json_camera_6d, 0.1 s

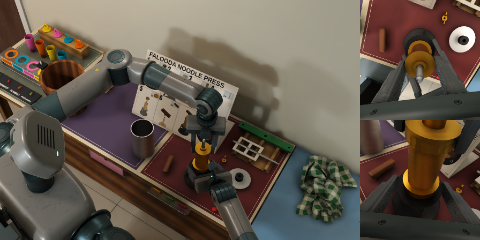R 81 179 1570, -24 -26 94, 96 -20 19, 89. L 83 105 1482, -2 63 78, 100 6 -2, 58. Base. Camera 2198, 2 -63 -78
{"right": {"position": [0.081, 0.179, 1.570], "rotation": [-0.137, -0.946, -0.293, 0.961, -0.199, 0.191], "gripper": 0.089}, "left": {"position": [0.083, 0.105, 1.482], "rotation": [0.058, -0.778, 0.625, 0.998, 0.060, -0.018], "gripper": 0.058}, "base": [0.000, 0.000, 0.000]}

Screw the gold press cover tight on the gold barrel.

{"right": {"position": [0.081, 0.177, 1.571], "rotation": [-0.142, -0.944, -0.296, 0.960, -0.205, 0.193], "gripper": 0.080}, "left": {"position": [0.083, 0.106, 1.483], "rotation": [0.593, -0.619, 0.515, 0.805, 0.475, -0.355], "gripper": 0.047}, "base": [0.000, 0.000, 0.000]}
